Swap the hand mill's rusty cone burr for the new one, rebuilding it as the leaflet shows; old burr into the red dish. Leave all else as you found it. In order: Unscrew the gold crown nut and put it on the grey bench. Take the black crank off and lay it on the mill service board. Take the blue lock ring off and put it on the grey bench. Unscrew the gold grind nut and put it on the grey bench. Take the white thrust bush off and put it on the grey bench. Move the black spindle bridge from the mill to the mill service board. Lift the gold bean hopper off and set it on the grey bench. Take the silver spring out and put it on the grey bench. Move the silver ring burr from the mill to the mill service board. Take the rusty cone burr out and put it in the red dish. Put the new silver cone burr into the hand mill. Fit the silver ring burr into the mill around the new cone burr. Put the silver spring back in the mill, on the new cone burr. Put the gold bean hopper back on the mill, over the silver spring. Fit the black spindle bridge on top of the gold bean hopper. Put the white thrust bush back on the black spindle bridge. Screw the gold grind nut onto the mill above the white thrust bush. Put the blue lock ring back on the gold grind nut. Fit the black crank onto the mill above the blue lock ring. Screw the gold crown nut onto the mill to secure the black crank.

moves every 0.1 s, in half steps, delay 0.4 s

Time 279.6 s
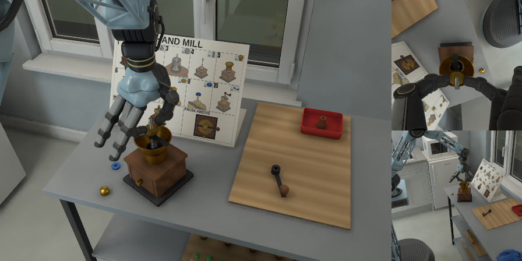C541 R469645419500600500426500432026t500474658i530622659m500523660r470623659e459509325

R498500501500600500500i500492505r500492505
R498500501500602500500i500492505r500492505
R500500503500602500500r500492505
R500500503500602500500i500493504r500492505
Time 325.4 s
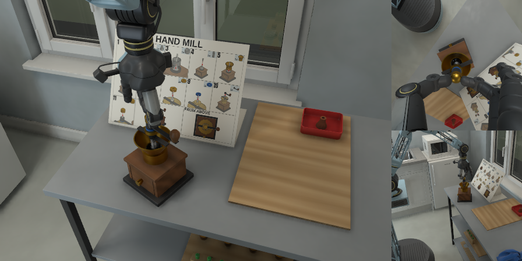C541 R469635420500600500472500596017t500478658i530597676m500518660r470595676e440503327

R500500500500596500500
R500500500500596500500
R500502500500596500500
R500500500500596500500
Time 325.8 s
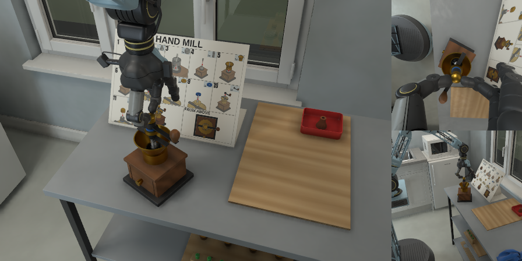C541 R469635420500600500538500592017t500478658i530597676m500518660r470595676e435503329

R500500500500596500500
R500502500500596500500
R500502500500588500500t500505498m500492496
R500500500t500502500m500497499
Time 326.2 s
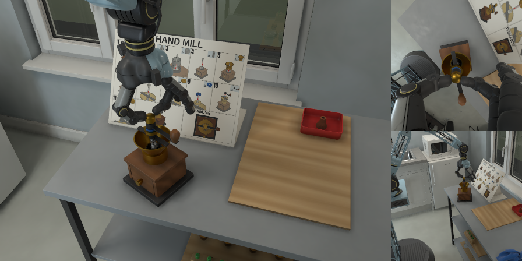C541 R470635420500600500587500548017t500478658i530597676m500518660r470595676e430503331

R500500500500504500500t500499500m500501500
R498500501499454498500
R498502501499420498500t500498500
R500500500500404500500t500498500m500502500
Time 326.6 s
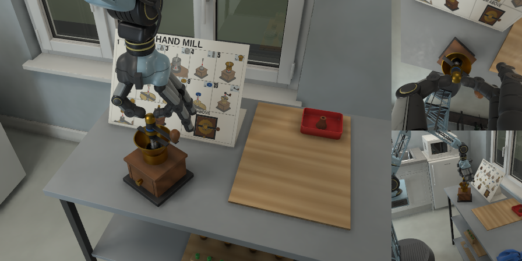C541 R470635419500600500599501487017t500478658i530597676m500518660r470595676e425503333

R502500499500402500500t500498500m500502500
R500498500500402500500i500503498r500504498
R498500501500402500500i500515491r500516491
R498500501500402500500t500501500i500517490r500520489
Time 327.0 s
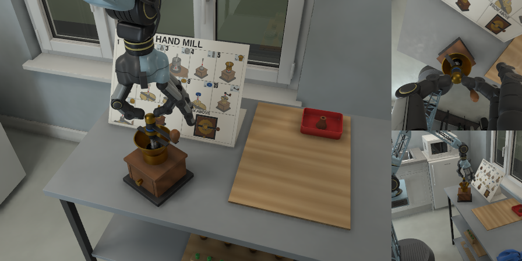C541 R469636420500600500597500522019t500477658i530597676m500519660r470595676e426503333

R499500498500402500500i500516490r500520488
R499498498500402500500i500514489r500515489
R500500500500402500500i500511491r500509492
R500500500500402500500r500506495
